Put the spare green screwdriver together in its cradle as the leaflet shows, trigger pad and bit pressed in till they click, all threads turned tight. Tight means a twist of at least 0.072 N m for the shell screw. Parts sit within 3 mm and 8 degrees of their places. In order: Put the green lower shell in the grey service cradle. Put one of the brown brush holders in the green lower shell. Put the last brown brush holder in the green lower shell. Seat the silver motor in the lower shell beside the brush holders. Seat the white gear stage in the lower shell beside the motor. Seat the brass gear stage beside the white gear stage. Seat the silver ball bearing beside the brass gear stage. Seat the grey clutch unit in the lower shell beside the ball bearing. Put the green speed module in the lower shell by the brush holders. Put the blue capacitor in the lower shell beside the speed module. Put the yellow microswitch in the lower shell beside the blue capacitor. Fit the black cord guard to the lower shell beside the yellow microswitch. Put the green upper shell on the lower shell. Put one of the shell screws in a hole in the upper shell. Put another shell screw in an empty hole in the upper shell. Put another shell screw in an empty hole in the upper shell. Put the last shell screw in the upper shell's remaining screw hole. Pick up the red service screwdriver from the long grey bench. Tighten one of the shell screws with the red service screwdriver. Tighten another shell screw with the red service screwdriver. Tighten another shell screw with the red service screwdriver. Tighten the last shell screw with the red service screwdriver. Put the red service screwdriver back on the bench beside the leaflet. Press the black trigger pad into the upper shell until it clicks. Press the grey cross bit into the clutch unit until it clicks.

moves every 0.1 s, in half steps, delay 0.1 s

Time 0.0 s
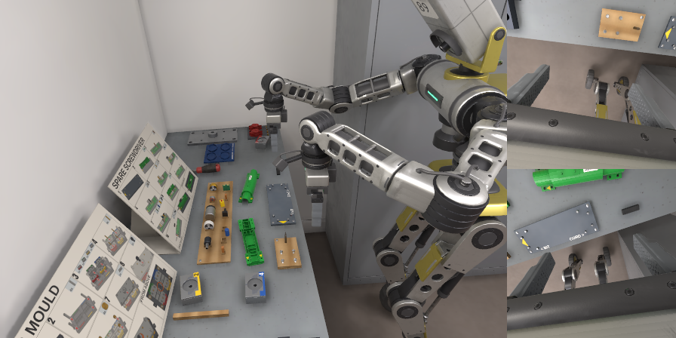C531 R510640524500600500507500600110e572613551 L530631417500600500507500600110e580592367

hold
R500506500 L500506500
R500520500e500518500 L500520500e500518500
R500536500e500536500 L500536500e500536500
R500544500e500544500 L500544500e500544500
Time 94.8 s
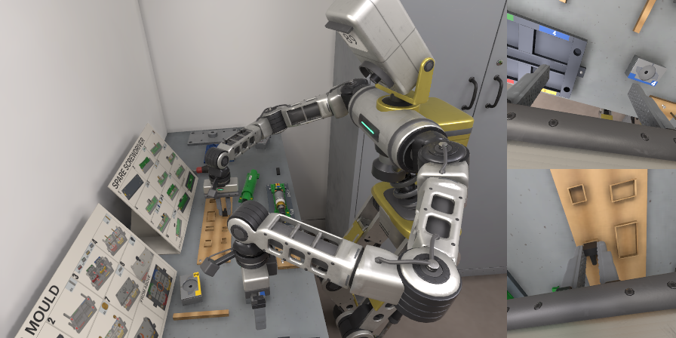C531 R464683480500600500400500496017e511623535 L493652367500600500485500599110e557605336

R500462500
R500444500
R505438504
R521446518
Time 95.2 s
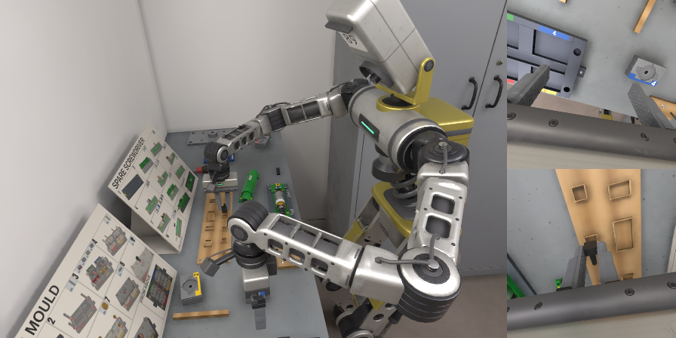C531 R464676480500600500400500496017e510621535 L493652367500600500485500599110e557605336

R539462535
R558480552
R571494562e542492579
R577500564
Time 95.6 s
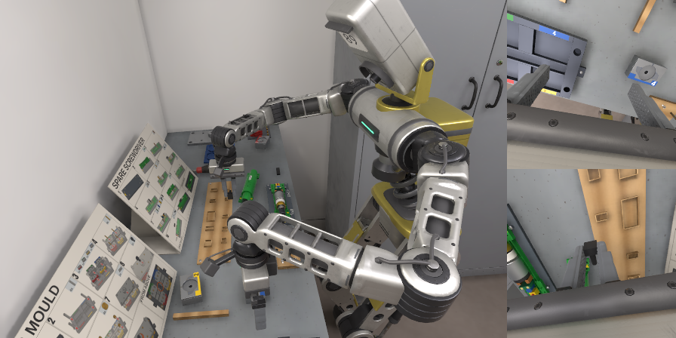C531 R472667487499600500400499496017e514618545 L493652367500600500485500599110e557605336

R579500565
R578500567
R578502567
R578502567
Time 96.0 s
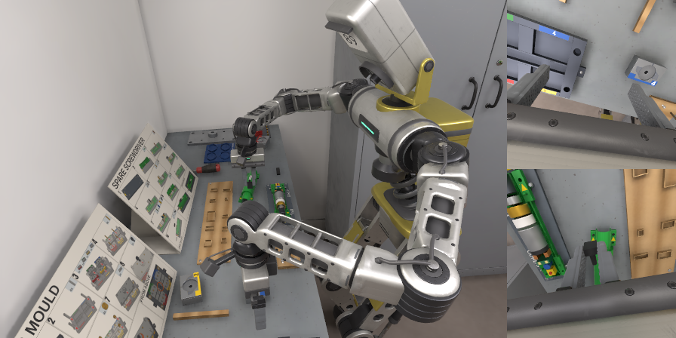C531 R488667501499600500400499496017e526615562 L493652367500600500485500599110e557605336

R576500566
R571502562
R564510554
R545528537
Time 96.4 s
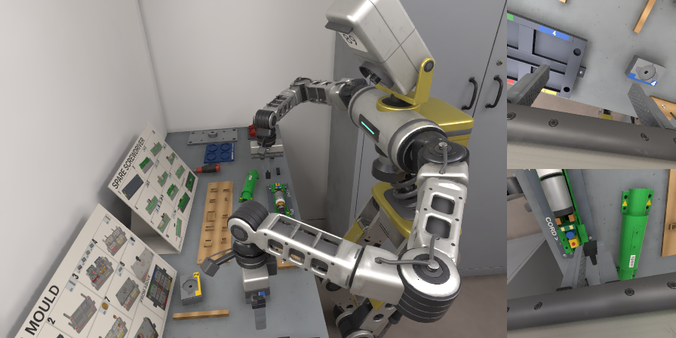C531 R504667515499600500400499496017e543609576 L493652367500600500485500599110e557605336

R524544519
R508548508
R501542503
R500526500
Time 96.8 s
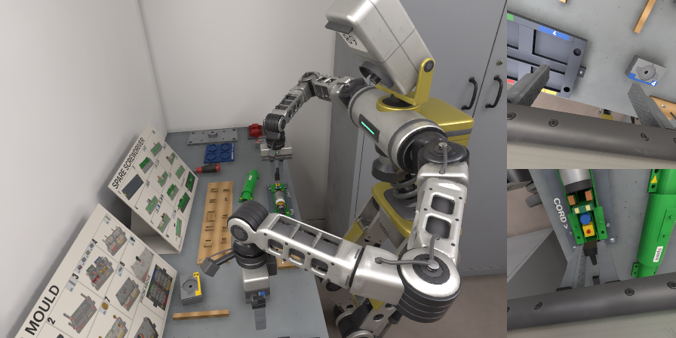C531 R511675520500600500400500496017e550607580 L493652367500600500485500599110e557605336

hold
hold
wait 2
R498500499
R498502499
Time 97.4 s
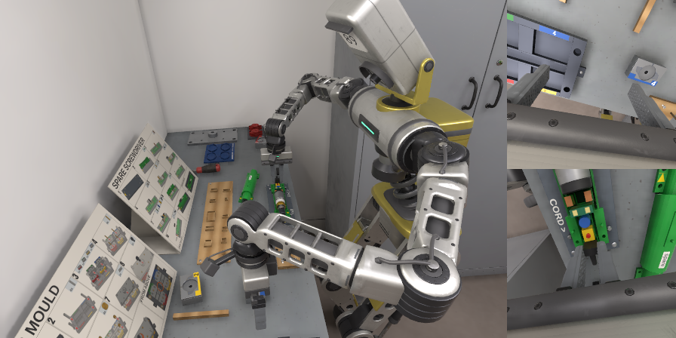C531 R511678520500600500400500496017e550608579 L493652367500600500485500599110e557605336

R500508500
R502512501
R500514500
R500512500
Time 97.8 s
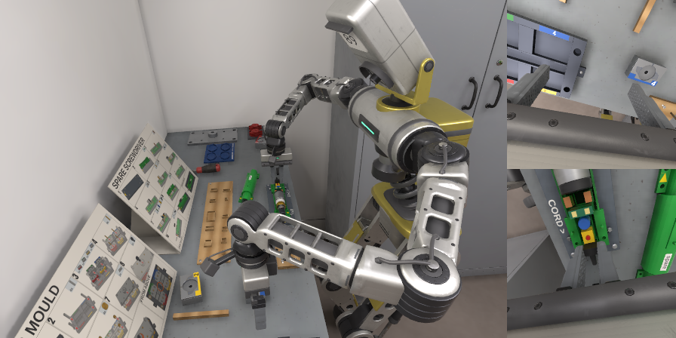C531 R511680520500600500400500496017e549608579 L493652367500600500485500599110e557605336

R500508500
hold
hold
hold
R500500500501500498510
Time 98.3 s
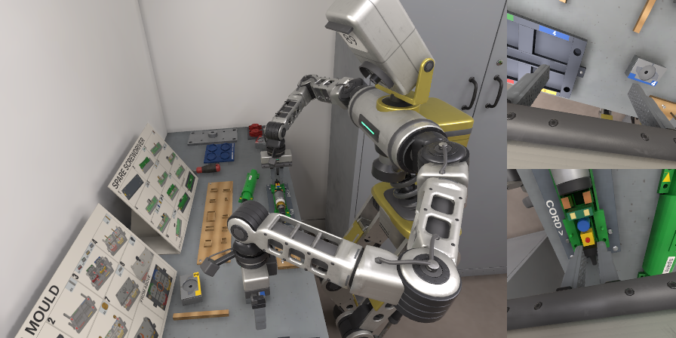C531 R511681520500600500400500496017e549609579 L493652367500600500485500599110e557605336

R500500500501500498509
hold
hold
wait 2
R500478500
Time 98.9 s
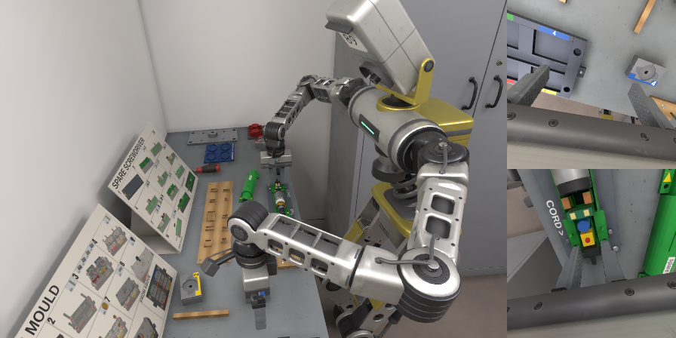C531 R511681520501600500400501496026e549609579 L493652367500600500485500599110e557605336

R498458499500500500534
R482446501500504500500
R463448504500508500500
R432468505500514500500
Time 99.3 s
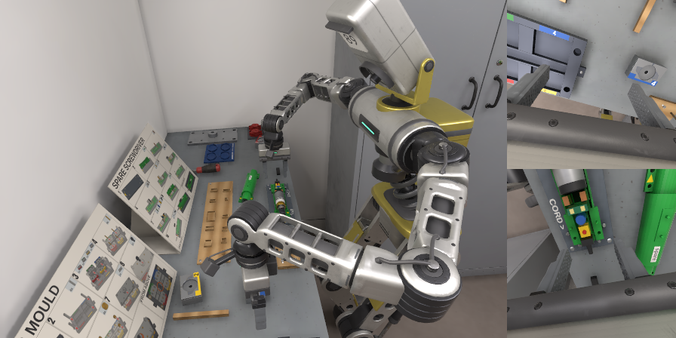C531 R508672520501600500400501498060e549607579 L493652367500600500485500599110e557605336

R405490507500520500500e452514475
R396500507500522500500
R407504507499520502500
R441520505499512502500
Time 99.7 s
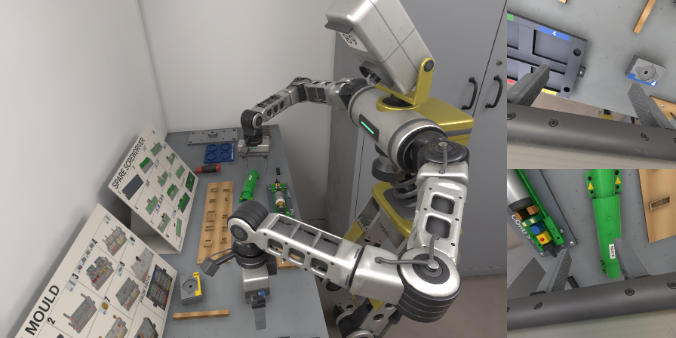C531 R489670522501600500401501512060e540610575 L493652367500600500485500599110e557605336

R475534502
R495528502502502501500
hold
R500502500
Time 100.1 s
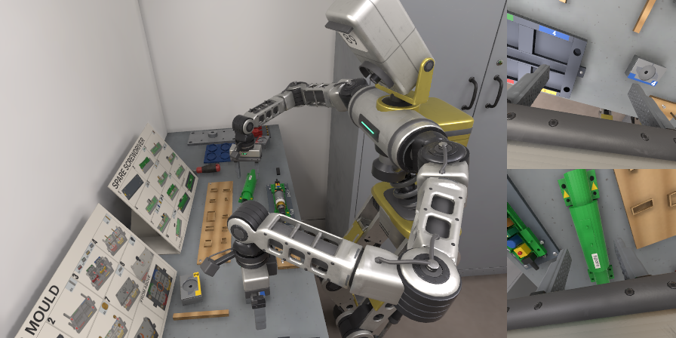C531 R484675522500600500401500516060e536613571 L493652367500600500485500599110e557605336

hold
R500502500
R501516503500498500500
R503530503
R501538503
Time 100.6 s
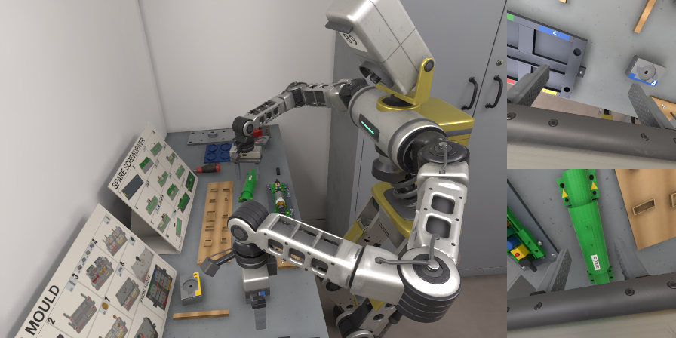C531 R484677523500600500401500516060e536613571 L493652367500600500485500599110e557605336

R500538500
R501538498
R500532500
R500520500
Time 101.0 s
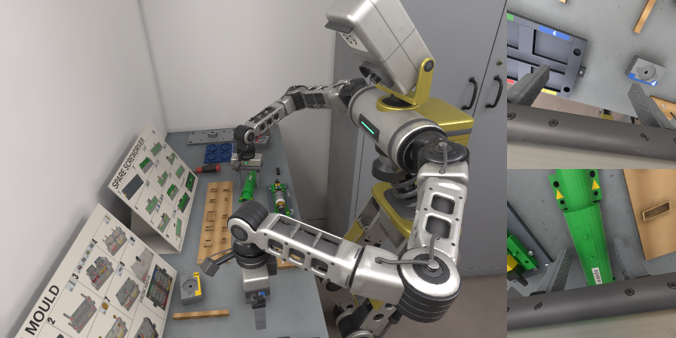C531 R484685523500600500401500516060e536616570 L493652367500600500485500599110e557605336

hold
hold
R500500500500500500477
hold
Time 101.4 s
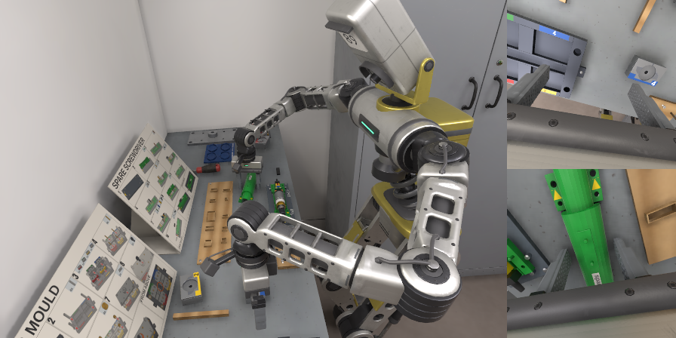C531 R484687523500600500401500516060e536617570 L493652367500600500485500599110e557605336

hold
hold
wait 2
R499480502 L515500496
R499460502 L533500490
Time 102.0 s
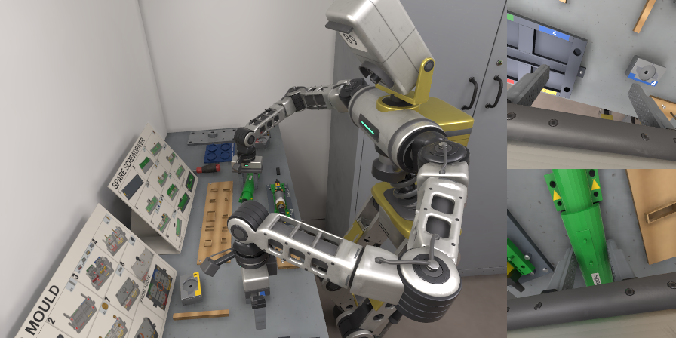C531 R484687523500600500401500516041e536617570 L493652367500600500485500599110e557605336

R500442500 L553500484
R501436498 L568502480
R501432494500498500500 L578502475
R505436485500496500500 L583500475
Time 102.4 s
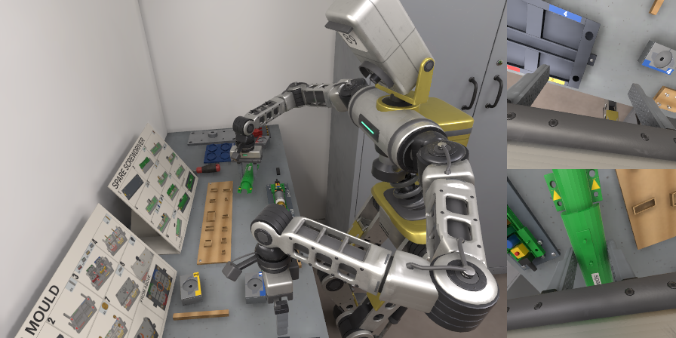C531 R484674523500600500401500515041e537614571 L505653364500600500485500599110e567604331

R513450460500490500500 L582502477
R521466433500482500500 L575502478
R526478411500476500500e458506466 L558502482
R529484404500474500500 L540500489
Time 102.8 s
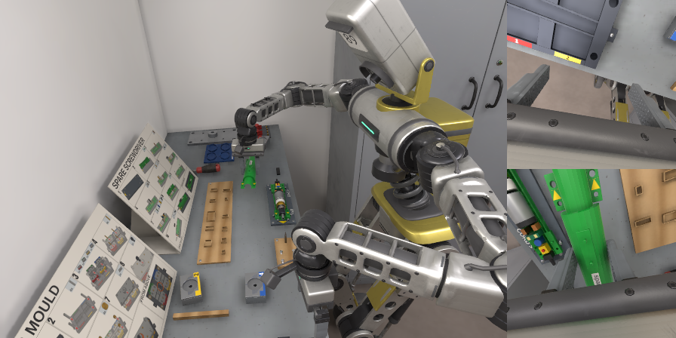C531 R487664512500600500400500506041e533612569 L522653359500600500485500599110e585600327

R530486402498474499500 L520500494
R529486404498474499500
R529486404500474500500
R530486402500474500500
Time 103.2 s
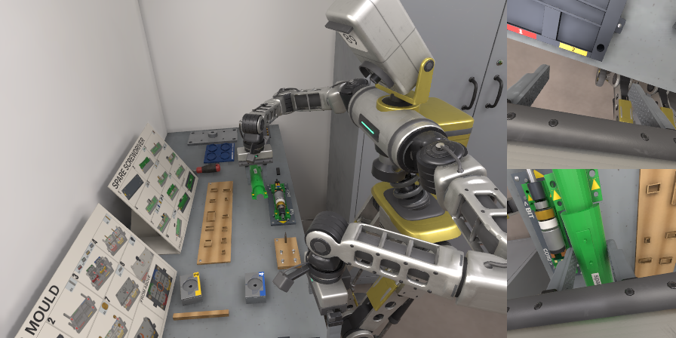C531 R493661491500600500401500486041e523615559 L526653357500600500485500599110e591599326

R530486402500474500500 L500500500
R529486404500474500500e454498421
R528486405498474499500e456478422
R527486414498476499500e463476425
